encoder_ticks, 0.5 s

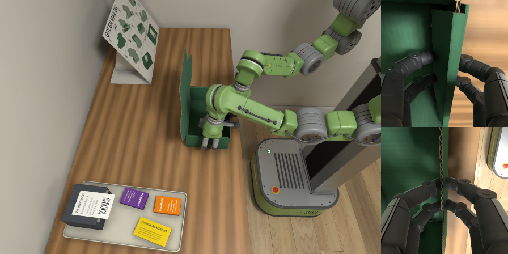R joints -31 -12 78 51 121 140 -23, 484 21 60, 16 0 -99, -99 2 -16, 0, tips 18 -6 146, 18 7 146, -18 6 146, -18 -7 146. L joints -7 2 61 51 124 139 41, 572 154 36, 11 4 -99, 2 100 4, 15, tips 19 13 145, 18 -18 143, -18 -17 143, -18 12 145. Torso joints 618. Base. Camera 625 634 867, 1 -55 -83, -100 -2 0
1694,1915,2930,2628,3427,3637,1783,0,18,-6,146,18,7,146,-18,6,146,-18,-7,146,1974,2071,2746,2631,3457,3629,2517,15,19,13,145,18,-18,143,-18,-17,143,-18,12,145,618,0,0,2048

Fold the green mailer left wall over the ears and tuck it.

1695,1912,2933,2630,3426,3639,1780,0,18,17,132,18,-24,126,-18,-26,125,-18,25,124,1972,2073,2741,2629,3453,3624,2521,0,19,-6,135,18,1,136,-18,6,134,-18,-14,129,618,0,0,2048
